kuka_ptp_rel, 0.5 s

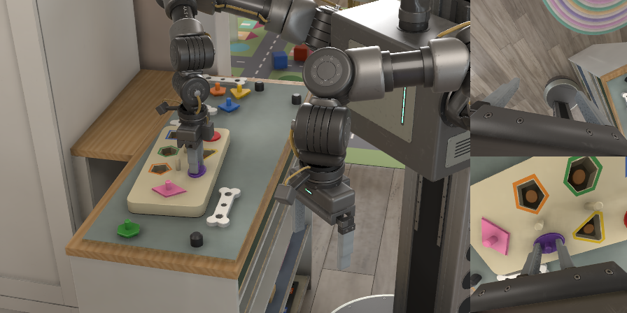R joints 115 42 -123 126 -67 6 37, 433 -295 60, 0 0 -100, -74 -67 0, 29. L joints 137 31 -133 92 -75 38 141, 540 330 259, 0 0 -100, 0 -100 0, 110. Torso joints 638. Base. Camera 1170 1142 1024, -44 -74 -51, -85 53 -4

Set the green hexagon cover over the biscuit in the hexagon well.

R: PTP_REL {A1 3.31, A2 -1.99, A3 2.27, A4 -3.68, A5 -2.15, A6 6.01, A7 -1.22}
R: GRIP(30.8)
L: PTP_REL {A1 -0.11, A2 -0.05, A3 -0.10, A4 -0.24, A5 0.03, A6 0.05, A7 -0.20}
